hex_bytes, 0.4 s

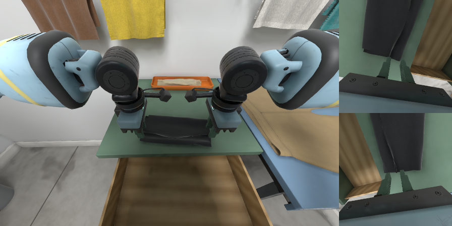R 137 305 226, 1 100 7, -2 -6 100, 26. L -92 304 224, 1 100 7, -1 7 -100, 26. Base. Head 0 45. Camera 1156, 0 71 71, 100 0 0

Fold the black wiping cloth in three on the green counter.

8408408778AE7F1901CD380F71088C7597FB8DDCBF800800800800800
